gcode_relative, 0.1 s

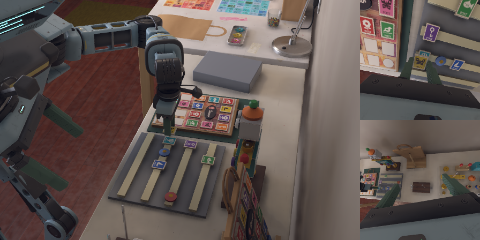R 610 -209 452, 54 36 -76, 50 -87 -5, 110. L 452 327 67, -1 1 -100, 31 -95 -1, 33. Base. Camera 1055 -569 951, -42 66 -62, 85 53 -1

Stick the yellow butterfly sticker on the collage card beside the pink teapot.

T2 G91 G1 X-7.2 Y21.5 Z0.7 A0.0 B0.0 C0.0 S27.3
